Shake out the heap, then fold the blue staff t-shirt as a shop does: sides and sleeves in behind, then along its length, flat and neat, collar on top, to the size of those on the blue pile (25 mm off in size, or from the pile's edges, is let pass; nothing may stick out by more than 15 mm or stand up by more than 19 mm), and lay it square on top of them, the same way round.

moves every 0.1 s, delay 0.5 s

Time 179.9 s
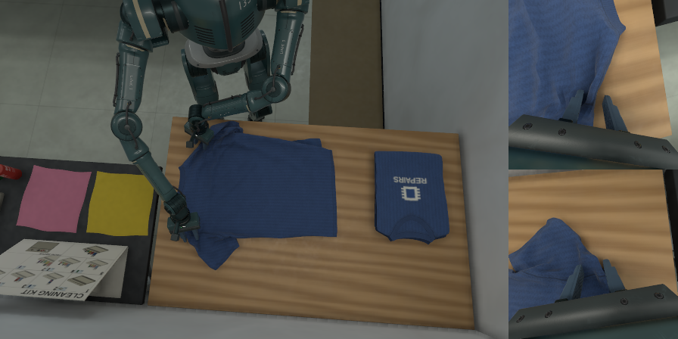C577 R438807252510584447402500481036e404717335 L445809347490597478415503553036e519728370

R499486506 L499485502
R497477508 L499477503
R496473511 L499472503
R496470513501501500500 L500470503501499500500
R495471515503502500500 L502471503502497500500e505485492
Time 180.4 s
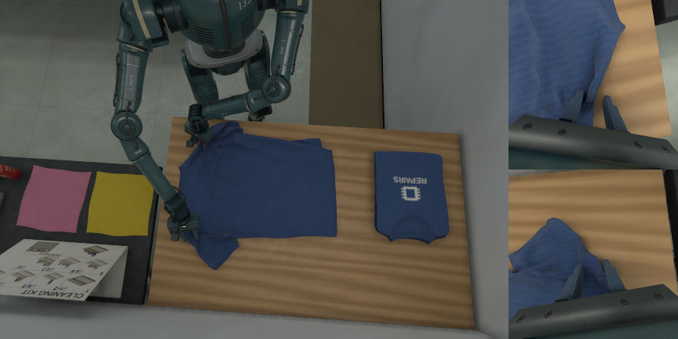C577 R438807252510584447402500481036e404717335 L445809347490597478415503553036e519728370

R494472516505502499500 L504471503502497500500
R493473516505502499500 L506472503502497499500
R493473517504502500500 L508472502502497499500
R492473518504502500500 L509473502502497500500
